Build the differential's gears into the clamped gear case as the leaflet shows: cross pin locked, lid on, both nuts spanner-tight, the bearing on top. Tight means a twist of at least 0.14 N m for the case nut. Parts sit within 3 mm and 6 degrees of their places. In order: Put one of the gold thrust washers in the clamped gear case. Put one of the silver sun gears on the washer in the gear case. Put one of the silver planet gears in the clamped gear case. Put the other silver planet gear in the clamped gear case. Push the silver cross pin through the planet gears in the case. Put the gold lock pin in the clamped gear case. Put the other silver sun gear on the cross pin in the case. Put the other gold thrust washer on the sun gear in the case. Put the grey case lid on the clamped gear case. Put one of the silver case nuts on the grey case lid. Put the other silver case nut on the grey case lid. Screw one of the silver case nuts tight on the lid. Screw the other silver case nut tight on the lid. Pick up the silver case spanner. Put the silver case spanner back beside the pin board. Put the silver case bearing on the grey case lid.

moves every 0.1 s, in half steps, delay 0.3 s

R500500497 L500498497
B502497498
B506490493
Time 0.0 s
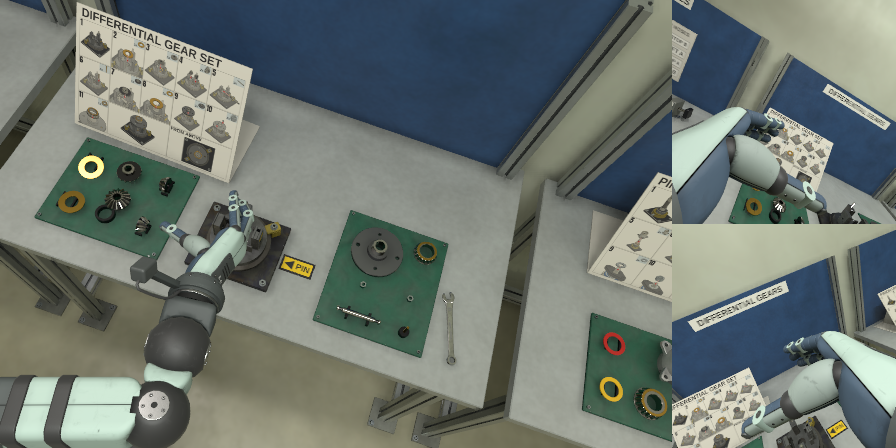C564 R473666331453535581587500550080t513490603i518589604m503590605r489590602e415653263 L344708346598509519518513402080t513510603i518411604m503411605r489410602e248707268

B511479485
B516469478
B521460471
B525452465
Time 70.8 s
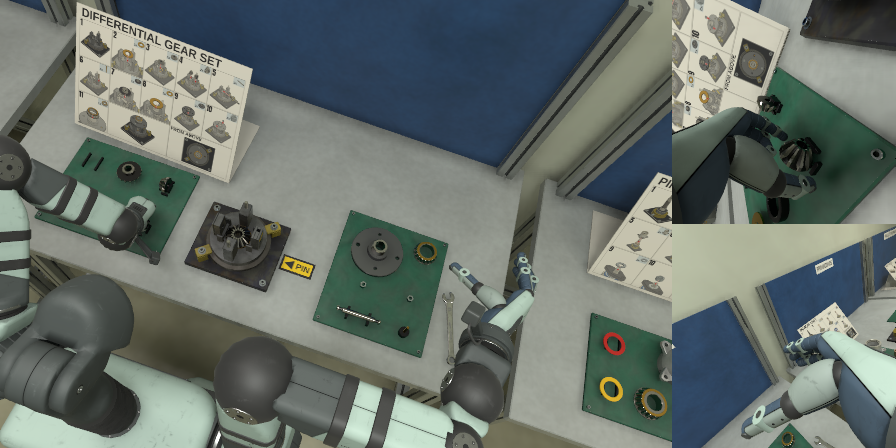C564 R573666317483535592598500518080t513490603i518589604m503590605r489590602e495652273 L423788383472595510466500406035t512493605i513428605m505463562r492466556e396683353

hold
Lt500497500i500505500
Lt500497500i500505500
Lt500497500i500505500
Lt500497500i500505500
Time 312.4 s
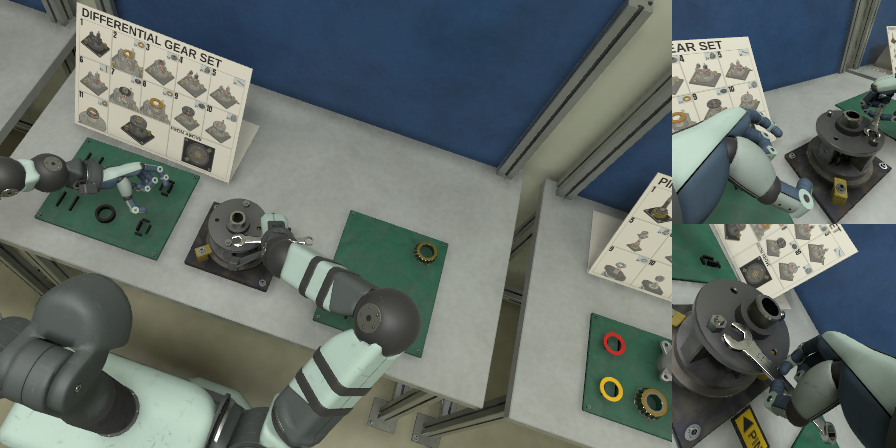C564 R495764365496600505491495599002t514527591i515548592m506537557r492535550e538676297 L438750380566566465453501412039t512496597i513425598m506464562r492466555e337712333

R497498499496496499500
R497500497498498501500
R496498495
R497498492
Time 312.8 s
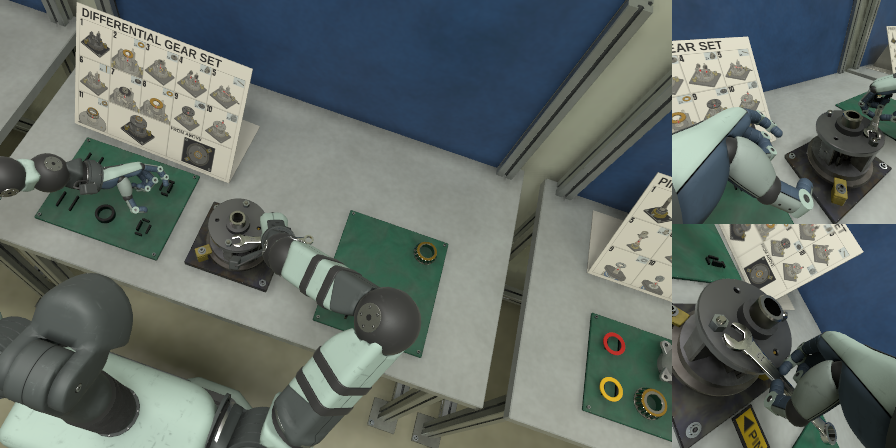C564 R494765366496600502488498599002t514527591i515548592m506536557r492535550e538676297 L438750380566566465453500412039t512496597i513425598m506464562r492466555e337712333

R499498492
R501500489500504500500
R500498487500510500500
R501498485500516500500
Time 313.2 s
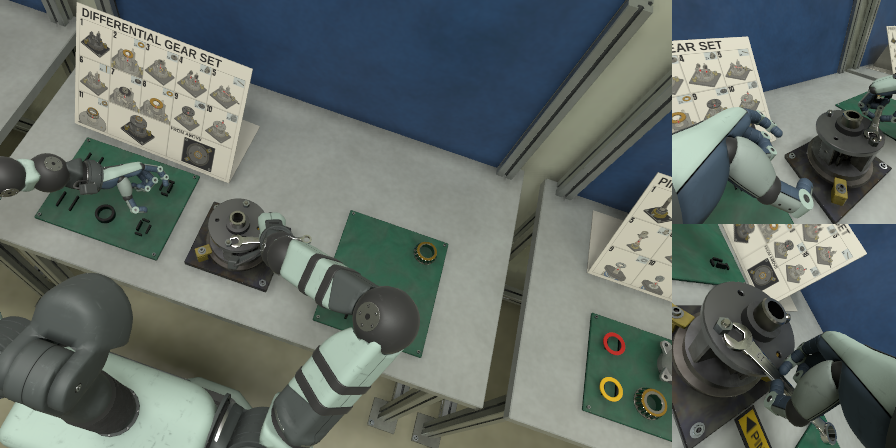C564 R494765365496600502488498599002t514527591i515548592m506536557r492535550e538676297 L438750380566566465453500412039t512496597i513425598m506464562r492466555e337712333

R501498483500520500500
R500498481500524500500
R501498483502522499500
R499500485504518501500e484496508
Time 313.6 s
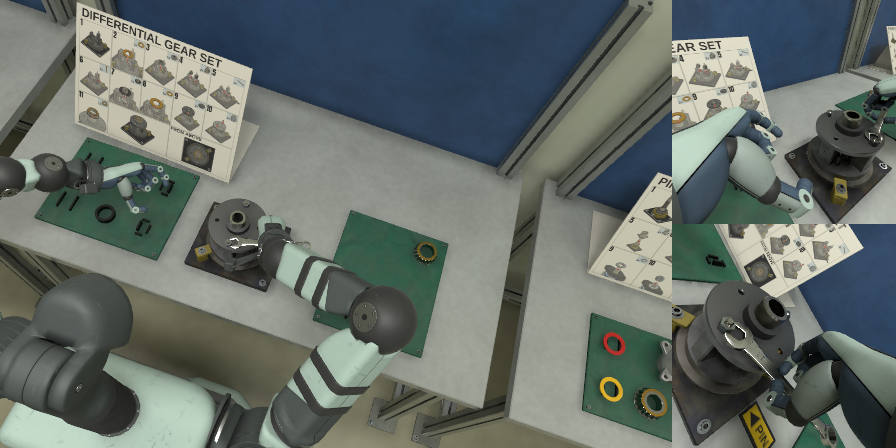C564 R494765362496600502499498600002t515527591i515548592m506536557r492535550e535674297 L438750380566566465453500412039t512496597i513425598m506464562r492466555e337712333

R499500490502512499500
R499498492494508500500
R498498494494508500500
R498498494500508500500
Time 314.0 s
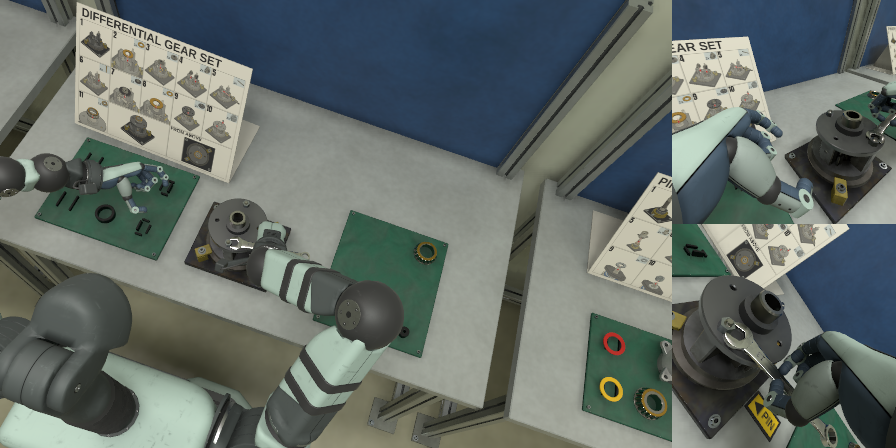C564 R493765360496600504511496599002t515527591i515548592m506536557r492535550e531672298 L438750380566566465453501412039t512496597i513425598m506464562r492466555e337712333

hold
R501498496502502499500
hold
hold
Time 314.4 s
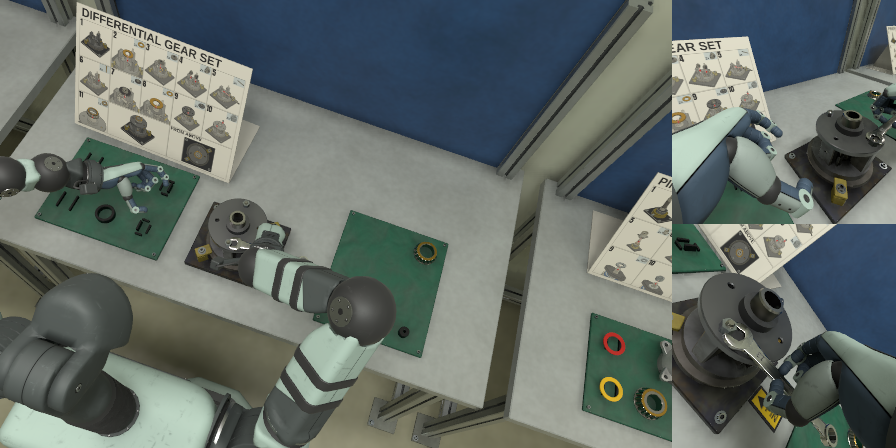C564 R493765359496600502517498598002t514527591i515548592m506536557r492535550e528671299 L438750380566566465453500412039t512496597i513425598m506464562r492466555e337712333

hold
R495500497
R491500499
R491498497
R492498496
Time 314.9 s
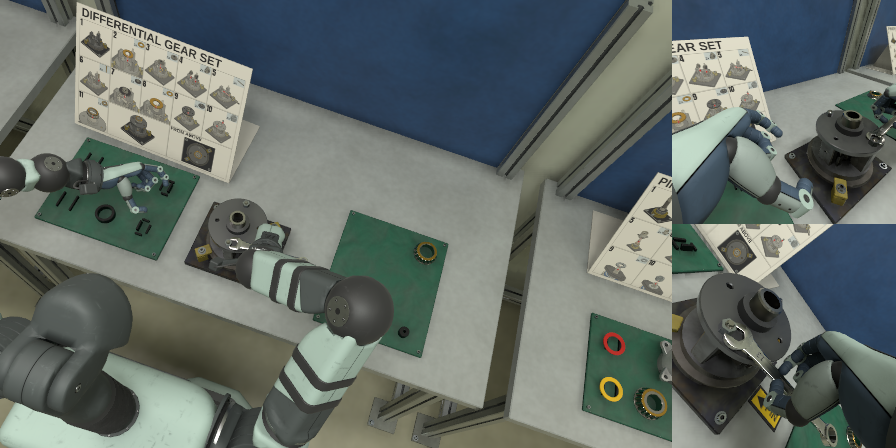C564 R493765359497600502518498598002t514527591i515548592m506536557r492535550e527670299 L438750380566567465453500412039t512496597i513425598m506464562r492466555e337712333

R494498494500504500500
R496498493500510500500
R496498489500516500500
R495498485501522502500
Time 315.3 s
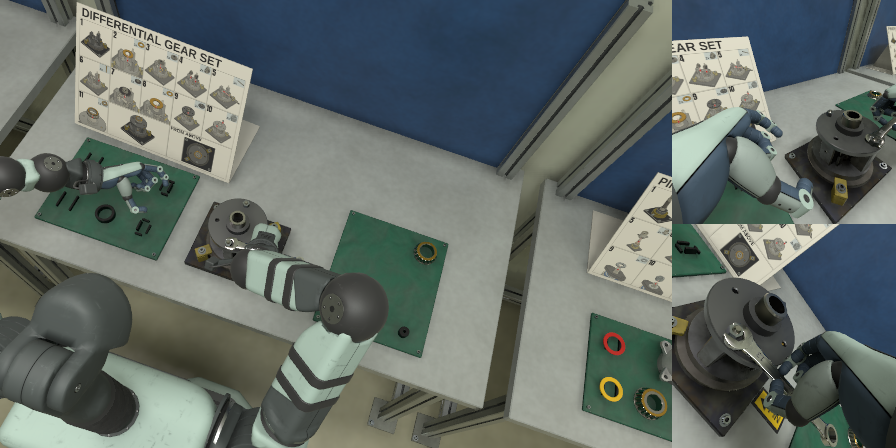C564 R491765359497600502519498598002t514527591i515548592m506536557r492535550e525670300 L438750380566566465453500412039t512496597i513425598m506464562r492466555e337712333

R494498481500526500500
R493498479500528500500
R491498480500530500500
R492498482500530500500
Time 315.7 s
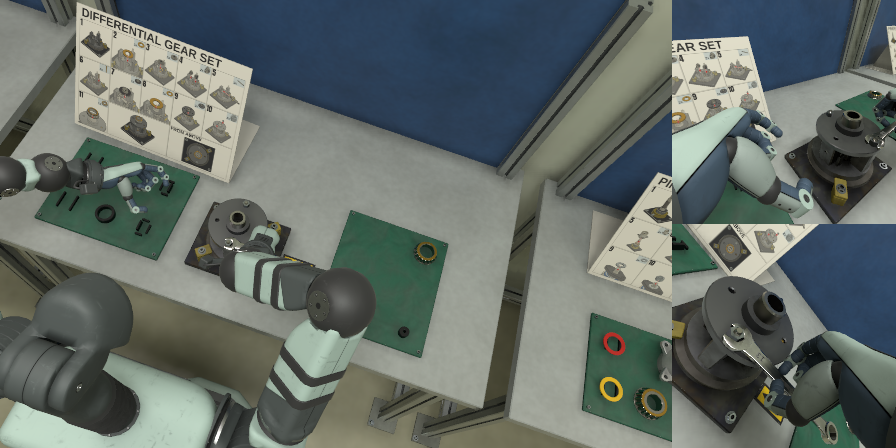C564 R490765357497600503533498594002t514528591i515549592m506536557r492535550e518668301 L438750380566567465453500412039t512496597i513425598m506464562r492466555e337712333

R492500484500526500500
R493500485500520500500
R494498489500512500500
hold
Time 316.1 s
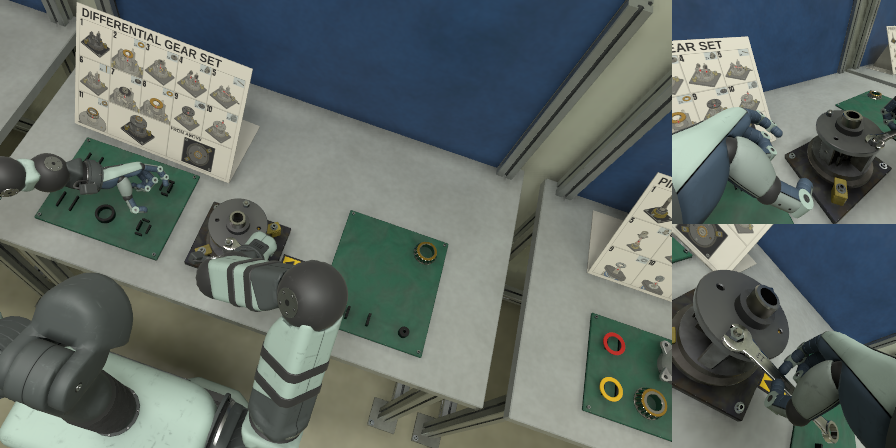C564 R489765354498600504552498586002t514528591i515549592m506537557r492535550e509666302 L438750380566566465453500412039t512496597i513425598m506464562r492466555e337712333

hold
R498500494
R498500494500500500500
R495500491500508500500
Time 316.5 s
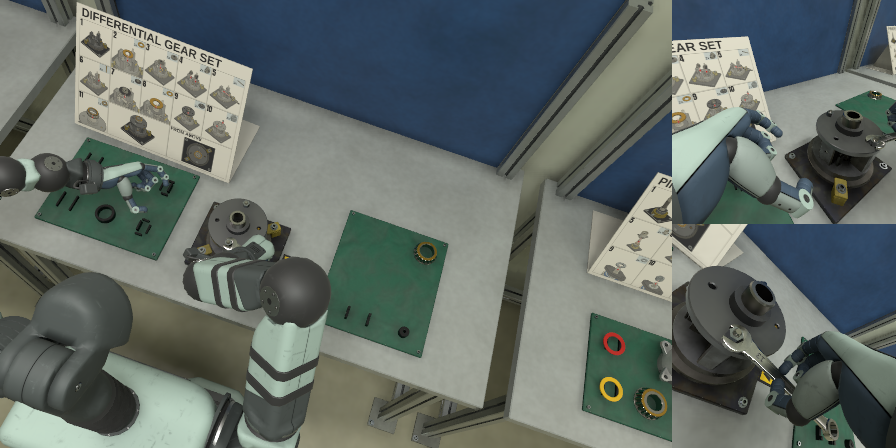C564 R488765353498600504556498583002t514528591i515549592m506537557r492535550e506666303 L438750380566567465453500412039t512496597i513425598m506464562r492466555e337712333

R492498488500514500500
R491498486500518500500
R491498486501518502500
hold
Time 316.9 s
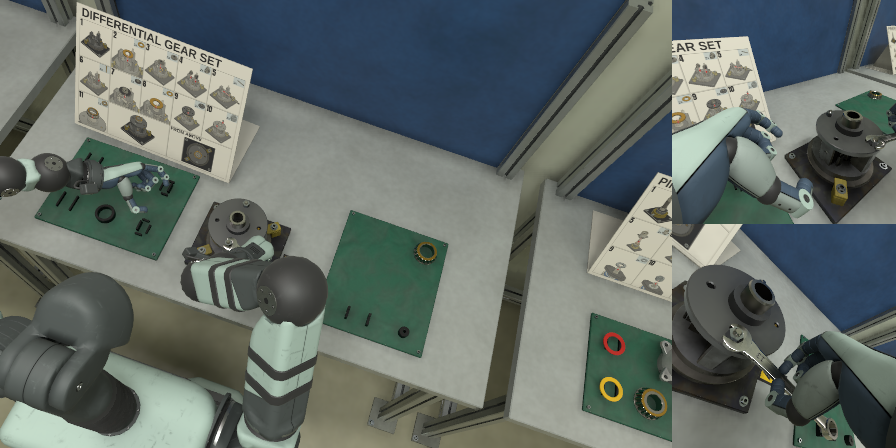C564 R488765353498600504561498579001t514528591i515549592m506537557r492535550e504666303 L438750380566567465453500412039t512496597i513425598m506464562r492466555e337712333

R495500491
R496500493
hold
hold
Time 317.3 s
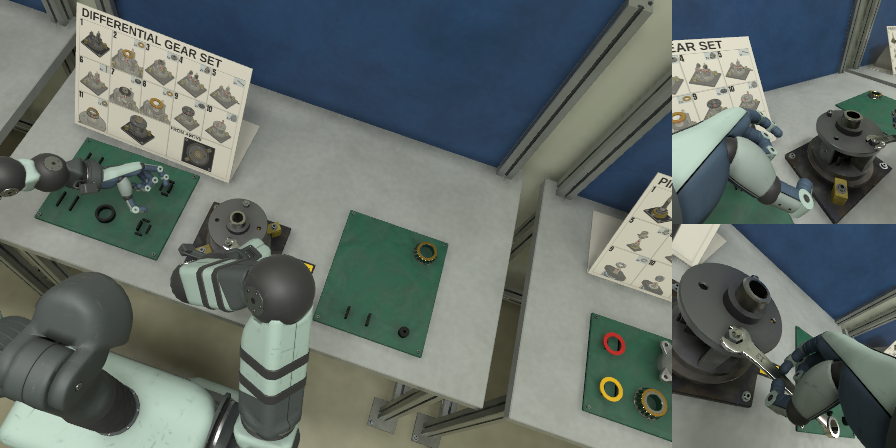C564 R487765351498600505567498574001t514529591i515550592m506537557r492535550e501666303 L438750380566567465453500412039t512496597i513425598m506464562r492466555e337712333

R499500498498492501500
R503500501498486501500
R505498503500482500500
R506498504500482500500
hold
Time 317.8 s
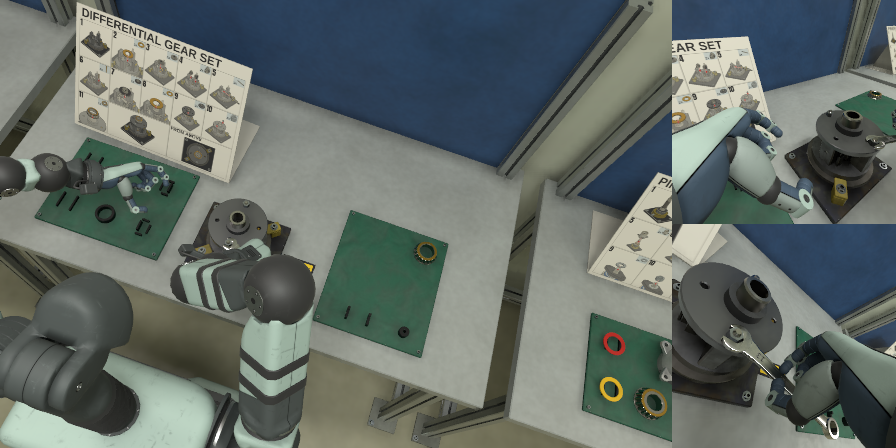C564 R487765352498600504565498576002t514529591i515550592m506537557r492535550e503666303 L438750380566566465453501412039t512496597i513425598m506464562r492466555e337712333

hold
hold
hold
R507498496
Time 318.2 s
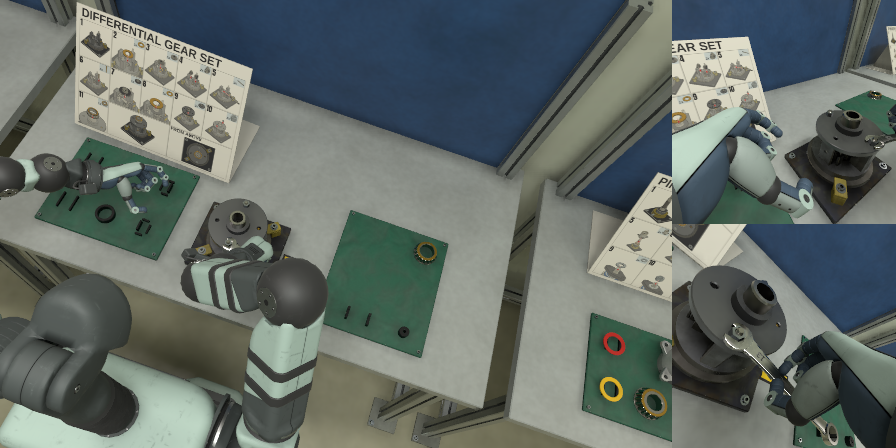C564 R488765353498600503557499582002t515528591i515549592m506537557r492535550e506666302 L438750380566566465453501412039t512496597i513425598m506464562r492466555e337712333

R513498494
R514498491
R516498491
R518496490e520502498
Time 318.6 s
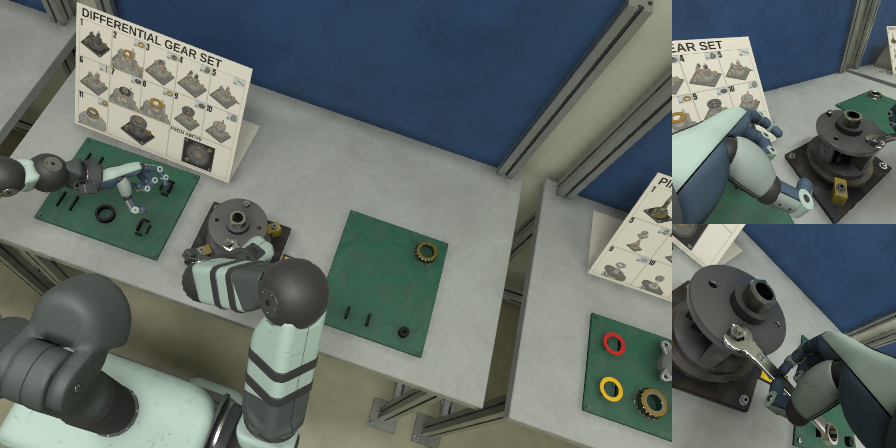C564 R489765352498600503557498582002t514528591i515549592m506537557r492535550e507666302 L438750380566566465453501412039t512496597i513425598m506464562r492466555e337712333

R520492489
R528488489500502500500
R540484489500506500500
R556482486500512500500
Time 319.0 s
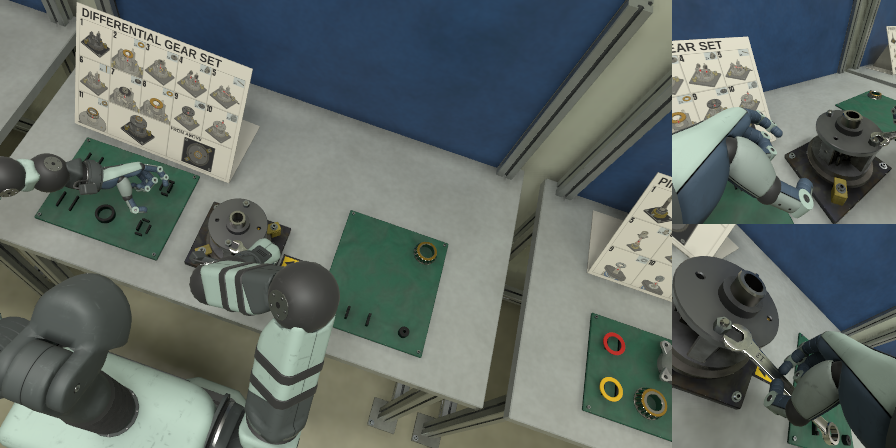C564 R492764351498600503557499582002t514528591i515549592m506537557r492535550e511665301 L438750380566566465453500412039t512496597i513425598m506464562r492466555e337712333

R569482486500516500500
R579480484500520500500
R585478482500522500500
R587478482499522498500
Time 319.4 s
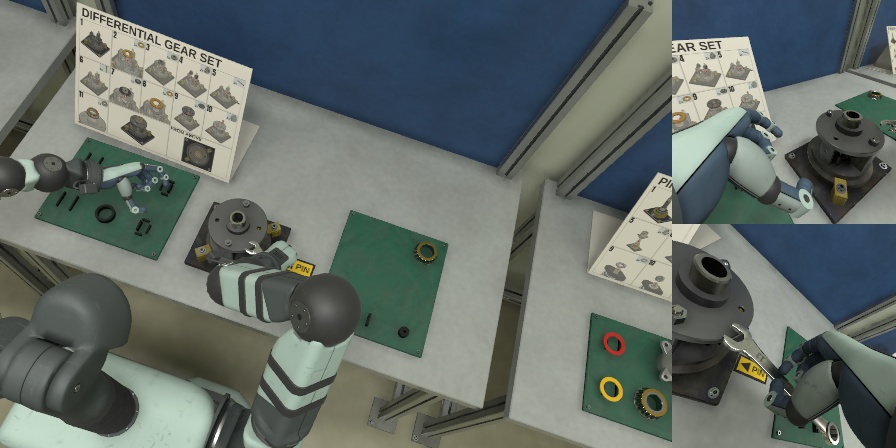C564 R503761349498600504563498577002t514528591i515549592m506537557r492535550e519664295 L438750380566566465453501412039t512496597i513425598m506464562r492466555e337712333

R585482482497522499500e550508467
R587490484498522501500e552514472
R589502483500522500500e549516477
R587514484499522498500
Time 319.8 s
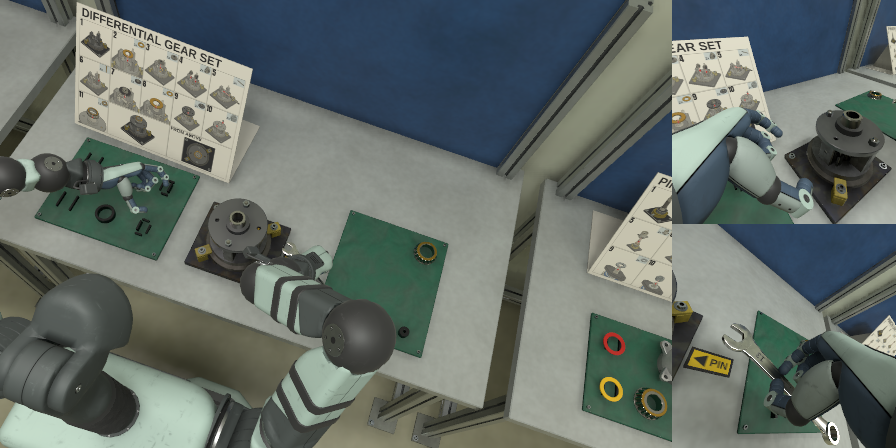C564 R524756346499600503576499565002t515528591i515549592m506537557r492535550e529664287 L438750380566566465453501412039t512496597i513425598m506464562r492466555e337712333

R585522484499522498500
R585522484500520500500t499505497i501495498m500500501r500500501
R585524482500520500500
R585524482499522498500
